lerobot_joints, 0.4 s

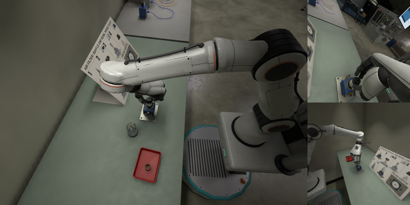R joints -1 29 80 -67 126 97, 578 -88 132, -1 1 -100, -77 -64 0, 31, tips 21 41 176, 33 92 178, 9 93 177, -14 58 90, -31 56 81. Torso joints 486. Base. Camera 543 301 722, 2 -53 -85, -100 -5 1
{"j1.pos": -0.9, "j2.pos": 28.8, "j3.pos": 79.6, "j4.pos": -66.8, "j5.pos": 126.5, "j6.pos": 97.2, "grip.pos": 23, "thumb_x.pos": 21.4, "thumb_y.pos": 40.5, "thumb_z.pos": 175.9, "index_x.pos": 33.3, "index_y.pos": 92.5, "index_z.pos": 177.9, "middle_x.pos": 9.1, "middle_y.pos": 92.5, "middle_z.pos": 177.4, "ring_x.pos": -13.8, "ring_y.pos": 57.6, "ring_z.pos": 89.9, "little_x.pos": -30.7, "little_y.pos": 56.3, "little_z.pos": 80.6, "t1.pos": 485.6, "forward.pos": 0.0, "left.pos": 0.0, "turn_left.pos": 0.0}

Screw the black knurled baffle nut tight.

{"j1.pos": -4.9, "j2.pos": 12.1, "j3.pos": 103.1, "j4.pos": -63.9, "j5.pos": 87.6, "j6.pos": 84.0, "grip.pos": 23, "thumb_x.pos": 21.5, "thumb_y.pos": 40.2, "thumb_z.pos": 175.9, "index_x.pos": 33.3, "index_y.pos": 91.7, "index_z.pos": 177.9, "middle_x.pos": 8.9, "middle_y.pos": 93.5, "middle_z.pos": 177.4, "ring_x.pos": -14.5, "ring_y.pos": 57.5, "ring_z.pos": 93.4, "little_x.pos": -30.1, "little_y.pos": 56.5, "little_z.pos": 84.0, "t1.pos": 485.6, "forward.pos": -0.2, "left.pos": 0.0, "turn_left.pos": 0.0}
